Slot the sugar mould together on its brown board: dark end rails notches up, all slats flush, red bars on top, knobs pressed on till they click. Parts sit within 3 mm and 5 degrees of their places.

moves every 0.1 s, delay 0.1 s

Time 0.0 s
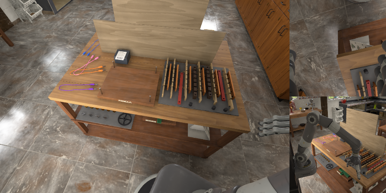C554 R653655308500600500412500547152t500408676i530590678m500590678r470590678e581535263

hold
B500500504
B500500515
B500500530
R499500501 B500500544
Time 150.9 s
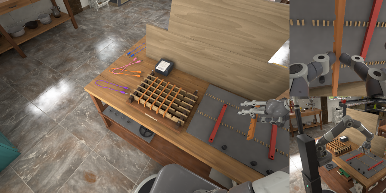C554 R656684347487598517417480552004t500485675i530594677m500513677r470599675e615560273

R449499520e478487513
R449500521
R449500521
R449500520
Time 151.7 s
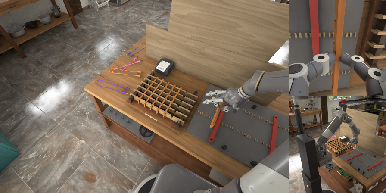C554 R610684365487598517417480552004t500485675i530594677m500513677r470599675e596550283

R450500520500500501500
R449499520
R449499520
R449500520
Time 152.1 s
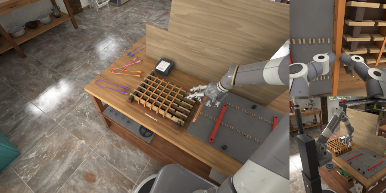C554 R587684374486598517417479552004t500485675i530594677m500513677r470599675e587549290

R450500520
R453502519
R459506516
R472515510
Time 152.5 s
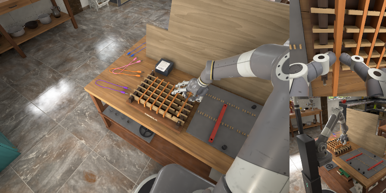C554 R566685382486598517417479552004t500485675i530594677m500513677r470599675e577550297

R486522505
R495518503
R499511501
R501504499
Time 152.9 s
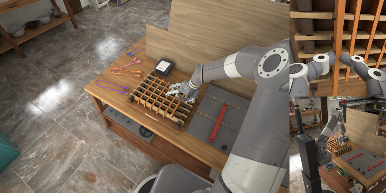C554 R559692384486598517417479552004t500485675i530594677m500513677r470599675e574554303

R501502499
hold
hold
R500501500499500498500
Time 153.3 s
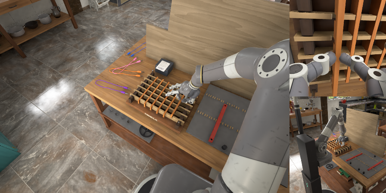C554 R560693384486598517417479552004t500485675i530594677m500513677r470599675e575555304

R501503500498500497500
R500506500
R500509499
R501510499500500499500
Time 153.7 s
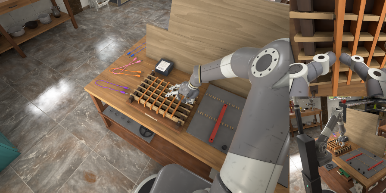C554 R560696384488598515416482552004t500485675i530594677m500513677r470599675e573556306

R500510499
R499510500
R500509500
R500509500
